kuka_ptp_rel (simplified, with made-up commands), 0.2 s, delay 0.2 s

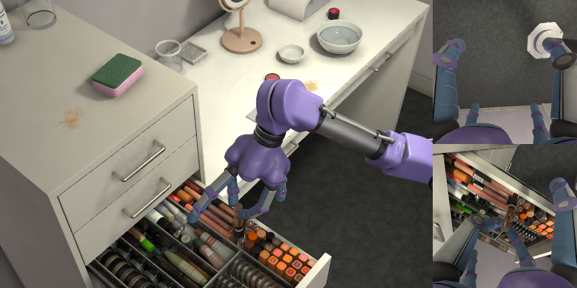R joints 40 6 81 64 -128 -73, 745 -253 151, 31 20 -93, -54 84 0, 15, tips 0 -17 179, 120 0 176, 0 18 178, -118 0 176. L joints -5 133 120 -75 77 -87, 444 406 314, 0 0 -100, 0 -100 0, 195, tips 0 110 179, 110 0 179, 0 -110 179, -110 0 179. Camera 742 462 1099, 4 -69 -73, -100 -2 -4

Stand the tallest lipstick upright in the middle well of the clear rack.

R: PTP_REL {A1 -2.06, A2 4.92, A3 3.47, A4 6.27, A5 -2.18, A6 3.62}
R: GRIP(0.1)
